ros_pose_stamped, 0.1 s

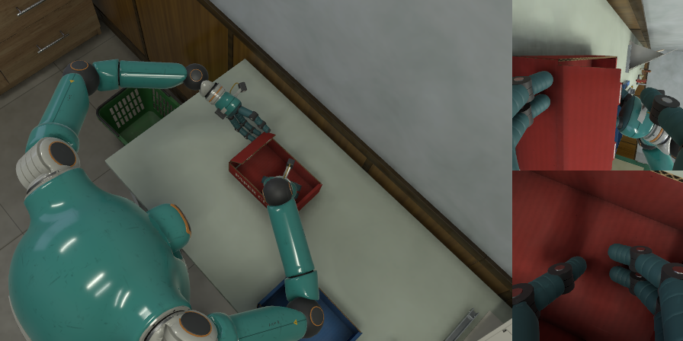R 506 -33 26, 40 25 -88, 49 -87 -2, 20, tips 0 -19 146, 12 17 147, -12 18 147. L 537 109 106, 26 -89 -37, 3 -38 93, 81, tips 0 48 145, 12 -48 147, -12 -52 146. Base. Camera 27 -365 1401, 30 27 -91, 76 -65 5
right_pose: {position: {x: 0.5055, y: -0.0332, z: 0.0256}, orientation: {x: -0.940, y: -0.242, z: -0.231, w: 0.072}}
right_gripper: {position: 0.0199}
right_thumb: {thumb_x: 0.0000, thumb_y: -0.0190, thumb_z: 0.1456}
right_index: {index_x: 0.0115, index_y: 0.0175, index_z: 0.1466}
right_middle: {middle_x: -0.0115, middle_y: 0.0184, middle_z: 0.1467}
left_pose: {position: {x: 0.5372, y: 0.1089, z: 0.1057}, orientation: {x: 0.824, y: 0.083, z: 0.100, w: 0.551}}
left_gripper: {position: 0.0812}
left_thumb: {thumb_x: 0.0000, thumb_y: 0.0482, thumb_z: 0.1454}
left_index: {index_x: 0.0115, index_y: -0.0479, index_z: 0.1469}
left_middle: {middle_x: -0.0115, middle_y: -0.0524, middle_z: 0.1461}
base: {forward: 0.0000, left: 0.0000, turn_left: 0.000}

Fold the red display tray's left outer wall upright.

right_pose: {position: {x: 0.5053, y: -0.0339, z: 0.0156}, orientation: {x: -0.941, y: -0.240, z: -0.227, w: 0.075}}
right_gripper: {position: 0.0239}
right_thumb: {thumb_x: 0.0000, thumb_y: -0.0189, thumb_z: 0.1460}
right_index: {index_x: 0.0115, index_y: 0.0177, index_z: 0.1467}
right_middle: {middle_x: -0.0115, middle_y: 0.0258, middle_z: 0.1497}
left_pose: {position: {x: 0.5386, y: 0.1047, z: 0.1006}, orientation: {x: 0.827, y: 0.086, z: 0.103, w: 0.546}}
left_gripper: {position: 0.0642}
left_thumb: {thumb_x: 0.0000, thumb_y: 0.0352, thumb_z: 0.1454}
left_index: {index_x: 0.0115, index_y: -0.0379, index_z: 0.1469}
left_middle: {middle_x: -0.0115, middle_y: -0.0404, middle_z: 0.1471}
base: {forward: -0.0001, left: 0.0001, turn_left: 0.000}
